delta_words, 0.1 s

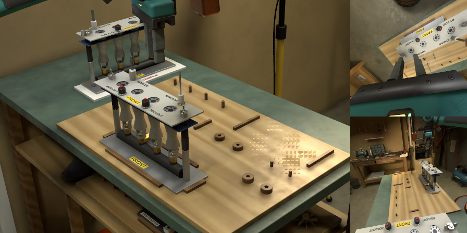R -60 431 1048, 0 100 0, -42 0 91, 27. Camera 1608, -2 48 87, 100 5 0

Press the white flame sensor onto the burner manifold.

done
